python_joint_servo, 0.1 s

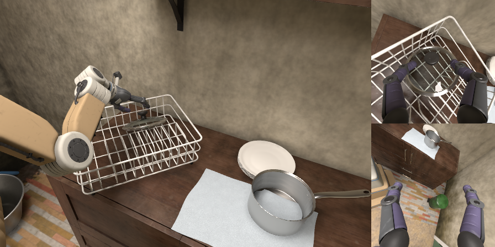R joints 65 124 -65 123 -32 40 136, 288 -441 381, 58 55 -60, 81 -44 38, 126, tips 0 -74 146, 0 74 147. L joints 34 -4 64 100 26 -77 58, 401 608 145, 58 31 -75, 77 -51 38, 71, tips 0 44 145, 0 -44 146. Torso joints 592. Camera 305 -191 689, 27 74 -62, 94 -33 3
right.servo_j([1.129, 2.168, -1.142, 2.147, -0.565, 0.704, 2.379])
right.gripper.move(0.126)
right.move_thumb(0.000, -0.074, 0.146)
right.move_index(0.000, 0.074, 0.147)
left.servo_j([0.587, -0.062, 1.111, 1.745, 0.452, -1.348, 1.013])
left.gripper.move(0.071)
left.move_thumb(0.000, 0.044, 0.145)
left.move_index(0.000, -0.044, 0.146)
torso.move(0.592)

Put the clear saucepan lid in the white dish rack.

left.servo_j([0.586, -0.118, 1.132, 1.952, 0.452, -1.448, 0.971])
left.gripper.move(0.072)
left.move_thumb(0.000, 0.045, 0.145)
